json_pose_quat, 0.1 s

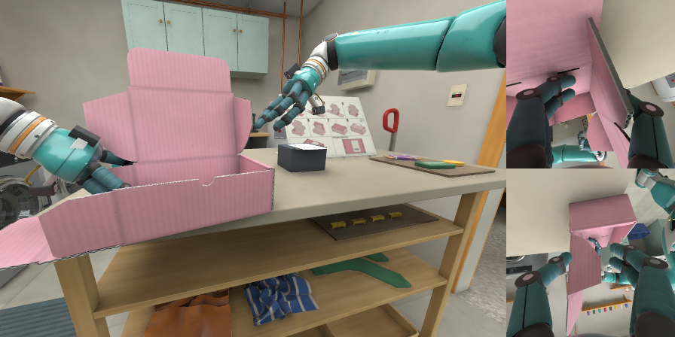R 578 -138 151, -20 72 -66, -98 -18 10, 55, tips 0 -37 146, 12 36 147, -12 36 147. L 551 100 32, 35 -69 -63, 93 19 31, 46, tips 0 33 146, 12 -29 145, -12 -31 147. Base. Head -13 15. Camera 192 -21 152, 95 -21 -25, -22 -98 0
{"right": {"position": [0.578, -0.138, 0.151], "rotation": [0.227, -0.687, 0.600, 0.343], "gripper": 0.055, "thumb": [0.000, -0.037, 0.146], "index": [0.012, 0.036, 0.147], "middle": [-0.012, 0.036, 0.147]}, "left": {"position": [0.551, 0.100, 0.032], "rotation": [0.405, 0.619, 0.657, -0.146], "gripper": 0.046, "thumb": [0.000, 0.033, 0.146], "index": [0.012, -0.029, 0.145], "middle": [-0.012, -0.031, 0.147]}, "base": [0.000, 0.000, 0.000], "head": [-0.219, 0.253]}

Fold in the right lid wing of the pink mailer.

{"right": {"position": [0.604, -0.117, 0.154], "rotation": [0.283, -0.664, 0.569, 0.395], "gripper": 0.056}, "left": {"position": [0.548, 0.106, 0.007], "rotation": [0.390, 0.628, 0.660, -0.138], "gripper": 0.064, "index": [0.012, -0.065, 0.146], "middle": [-0.012, -0.032, 0.147]}}
